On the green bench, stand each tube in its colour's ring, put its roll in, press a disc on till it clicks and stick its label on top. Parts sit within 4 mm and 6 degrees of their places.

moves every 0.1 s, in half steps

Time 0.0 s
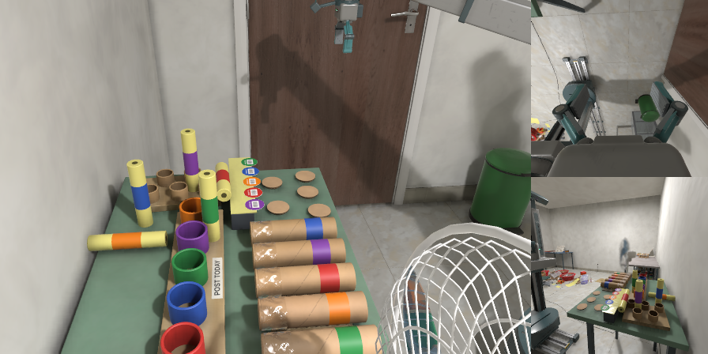C531 R558585580500600500490500600096e578534565

R500500500500500500463
R502504476500500502500
R507510440499500508500
R512518401500500512500
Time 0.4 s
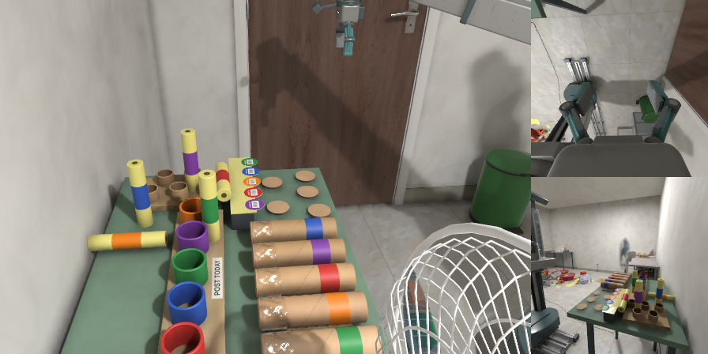C531 R558586575498600500490500600081e579534563

R515522375499500516500
R517524365499500516500
R515524360497500516500
R515526360497500516500
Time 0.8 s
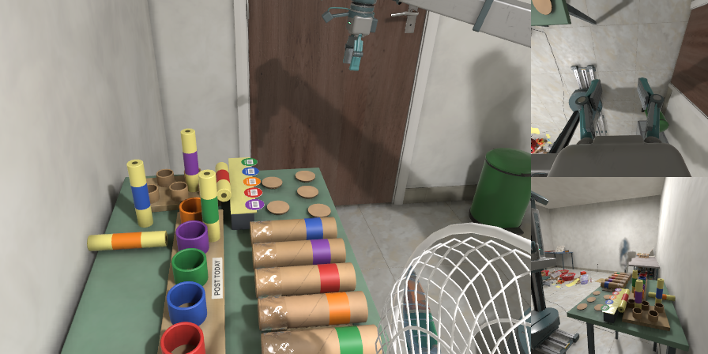C531 R561590553489599499490500600059e587538543

R515526360499500518500
R516526359499500518500
R515526360499500518500
R515526360497500518500
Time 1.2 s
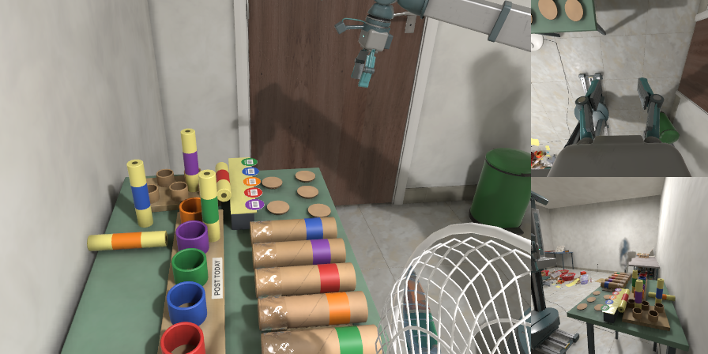C531 R564594530479598499490499600059e596543523

R515526360497500518500
R515526360497500516500
R515526360497500516500
R515528360497500516500
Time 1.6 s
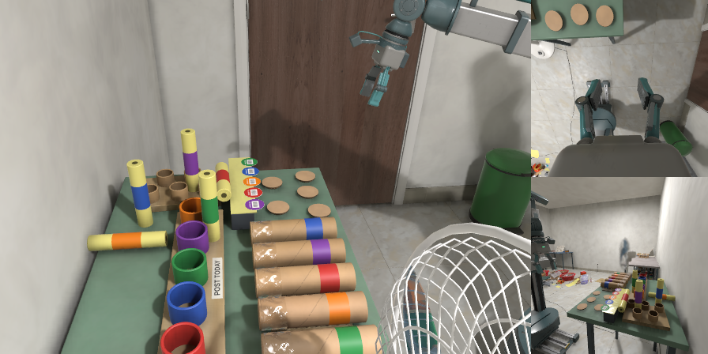C531 R566599507470595497491500600059e605548503

R515528360497498518500
R515528360499498518500
R513526360499498518500
R513528360499500518500
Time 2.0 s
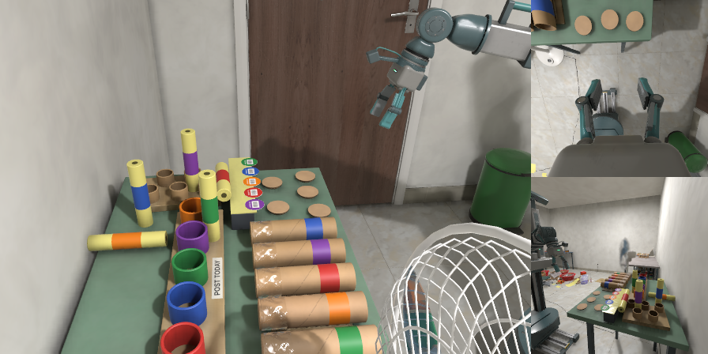C531 R569603484461592497490499599059e614554483

R513528360497500516500
R515530360497500516500
R513528360497500518500
R513530360497500518500
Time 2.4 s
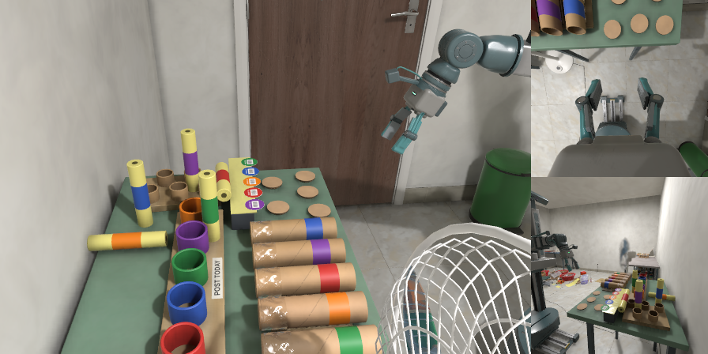C531 R571608462453588496490500600059e622560464

R513530360497500518500
R513530362497500516500
R513530362497498518500
R511532362499498518500
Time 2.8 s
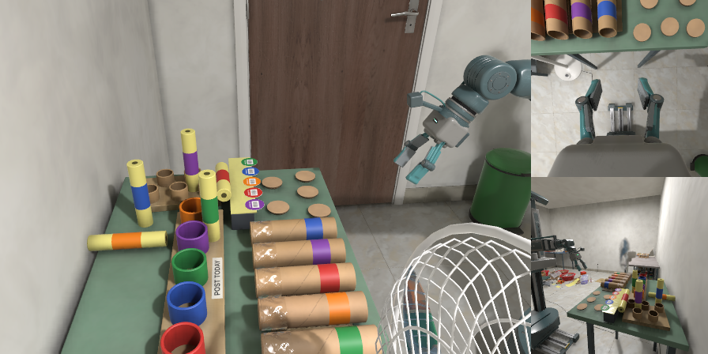C531 R573613439444583495490500600059e629567446

R511532362499498518500
R511536362497500516500
R509536361497500516500
R506538365497500516500
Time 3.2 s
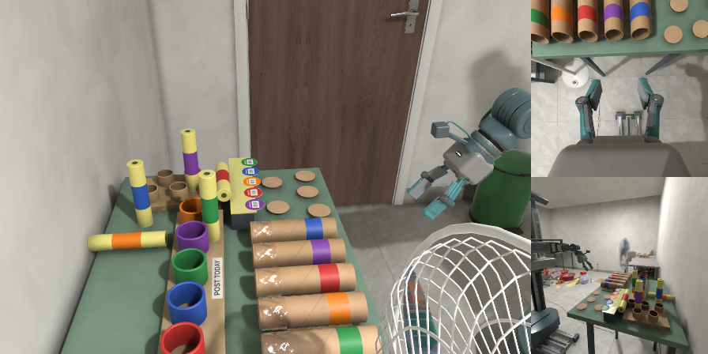C531 R575619416437577494491500600059e635574428

R503540370497498516500
R500542388497498516500
R496544410498498512500
R495534440499500508500
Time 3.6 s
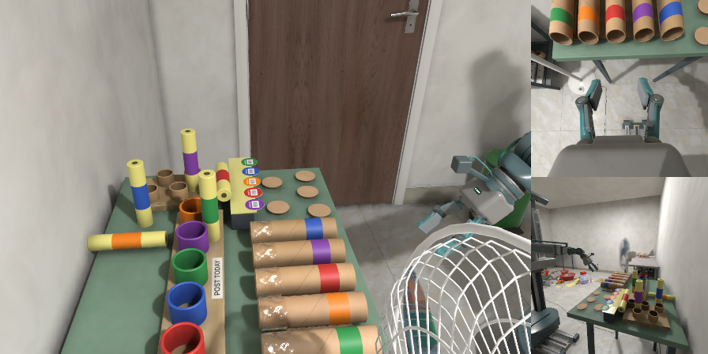C531 R575626398431572493490500599059e638582413

R496522467499500504500
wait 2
R500500500
hold
B501500500
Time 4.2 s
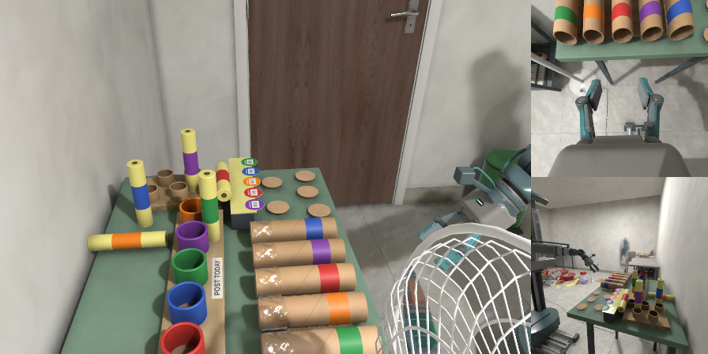C531 R575628396430571493490500600059e638585410

B510500500
B525500500
B541500500
B553500500
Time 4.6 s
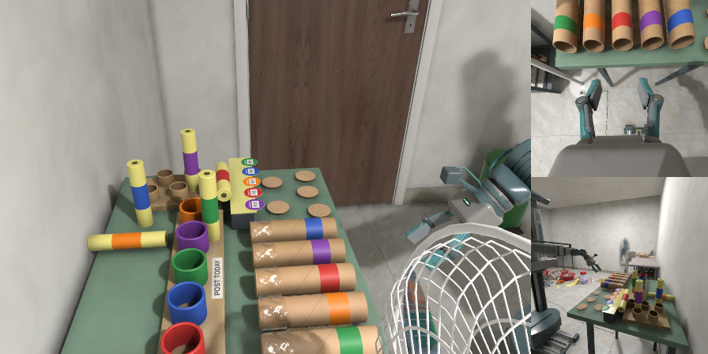C531 R566627395430571493490500600059e629585409

B558500500
B557500500
B549500500
B537500500
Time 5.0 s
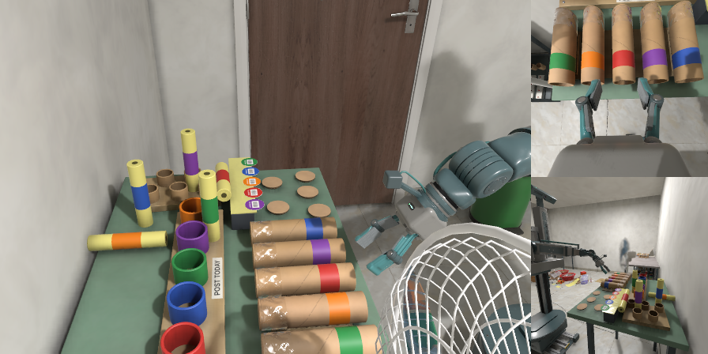C531 R543628393430571493490500600059e606585407

B521500500
hold
hold
R502498500
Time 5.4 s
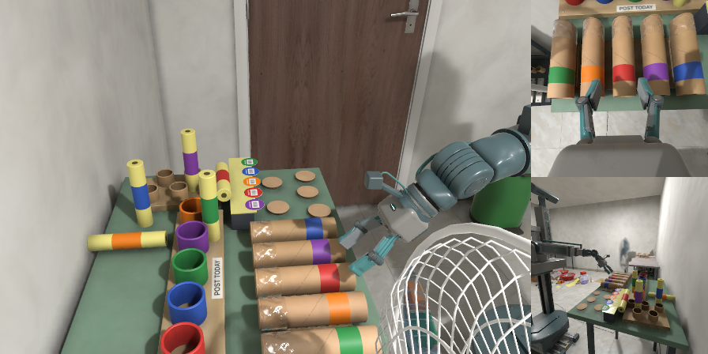C531 R538627392430571493490500600059e600585406

hold
hold
hold
R494520509
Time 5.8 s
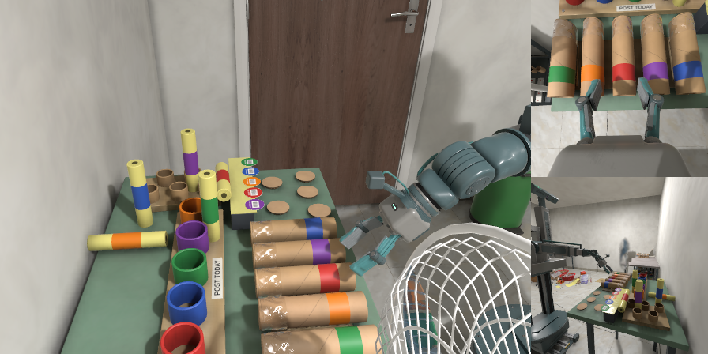C531 R538628392430571493490500600059e601585406

R489540516
R479558514
R470562507
R467560500
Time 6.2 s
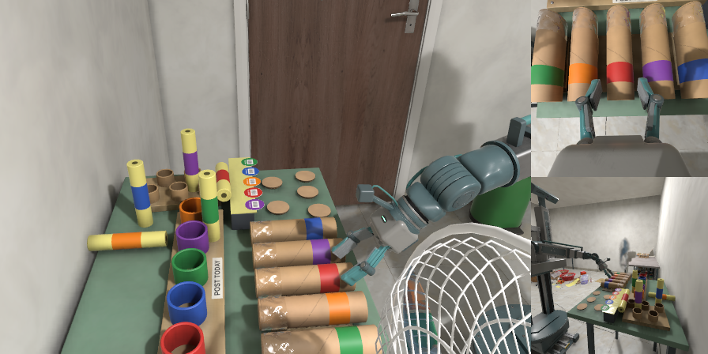C531 R534636394430571493490500599059e598591408

R470552499
R476540498
R484530499
R490520500
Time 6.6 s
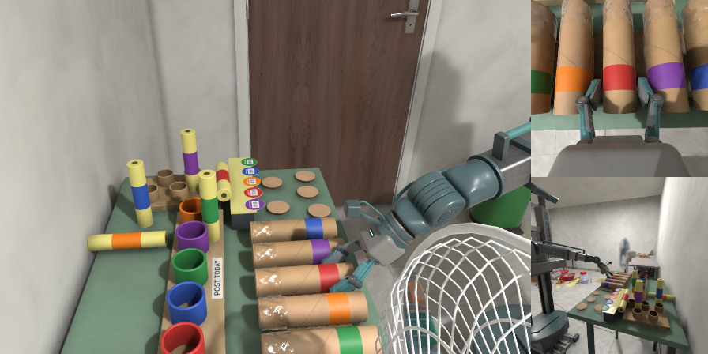C531 R530643394430571493490500600059e593597407

hold
R498502500
R500500498500500500489
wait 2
R500500500
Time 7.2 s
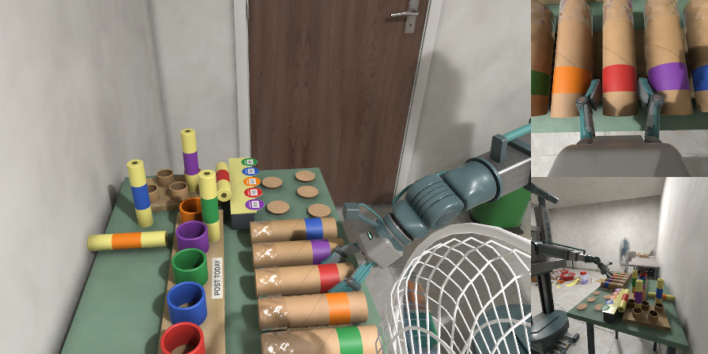C531 R530644394430571493490500600059e593598407

hold
hold
hold
hold
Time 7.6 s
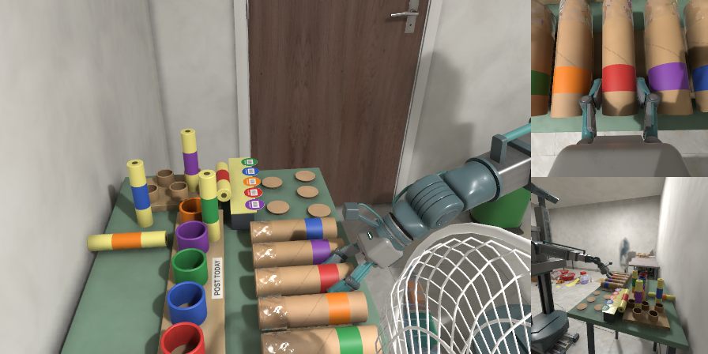C531 R530644394430571493490500600051e593598407

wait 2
R500466500
R498434500498502498500
R496408497496506491500
R491404494491512482500
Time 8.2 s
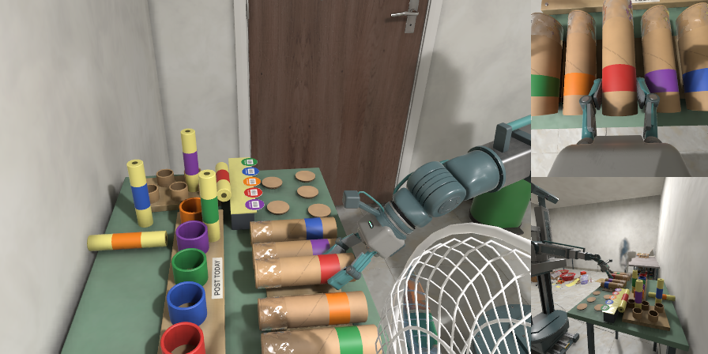C531 R530636394431572493491501600051e592591407

R480414488487516473500
R469422480482520466500
R460432474480522464500
R452438471480524464500
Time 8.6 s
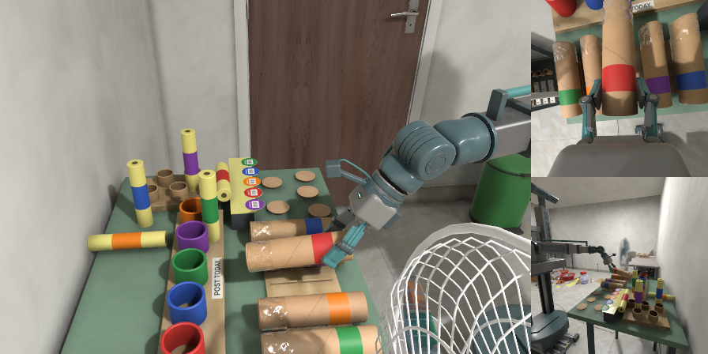C531 R526622391443582493502510599051e582575404

R449444468480522464500
R447446468481522462500
R445450466481522462500
R443450465481522462500
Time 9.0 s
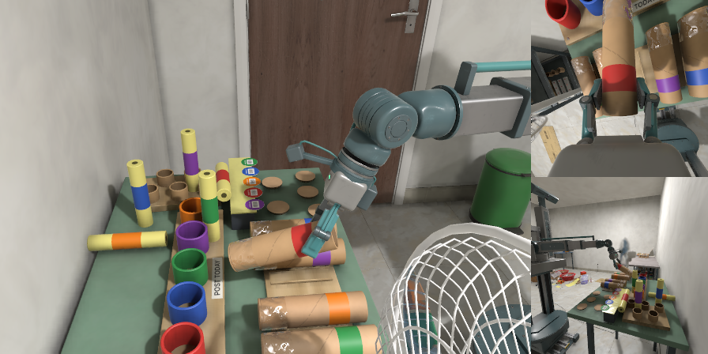C531 R518613386461592490518519597051e563563400

R442454463481522462500
R440454463481522462500
R438458462480524464500
R438458462480524464500
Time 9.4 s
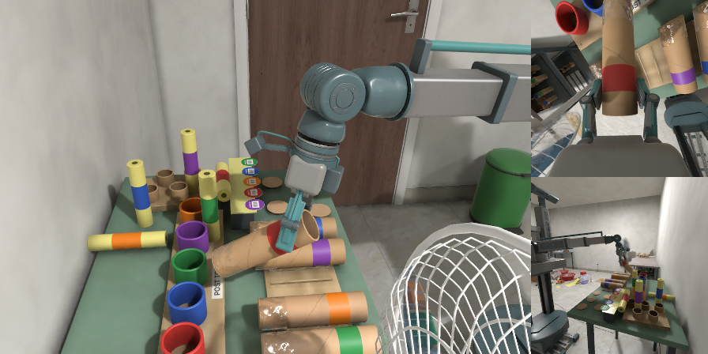C531 R508606379480597483535523591051e543554397

R438460462480524464500
R436462460481522462500
R434464459481522462500
R434464459481522462500
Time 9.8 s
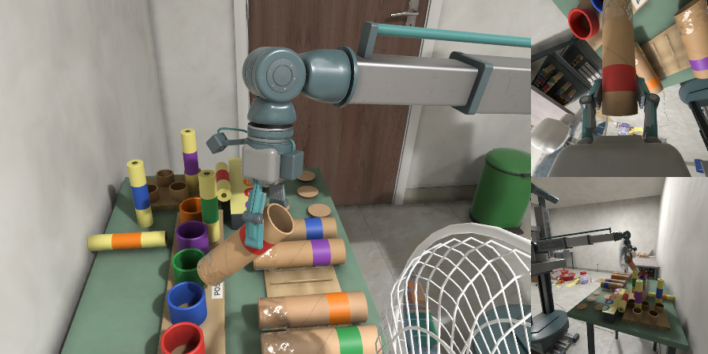C531 R498600373498597475551523583051e523548395

R434466459480522464500
R434468459480522464500
R433472457480522464500
R431476457479524462500
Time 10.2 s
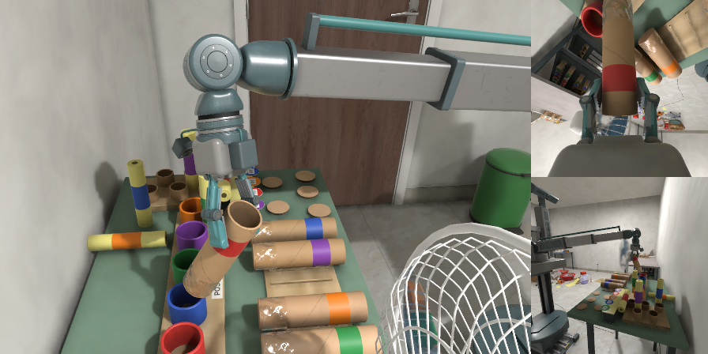C531 R487594366514592464566519573051e503546394

R431478457479524462500
R431484457479524462500
R429492456481522462500
R431506457480522464500
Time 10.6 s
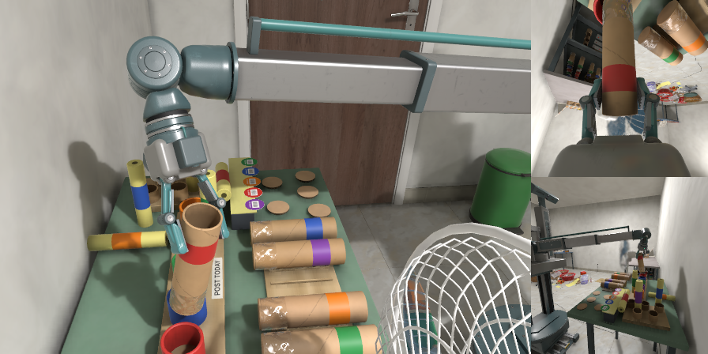C531 R476591359527583451578511561051e484548393

R441524465482520464500
R458536474483520468500
R476532485488514477500
hold
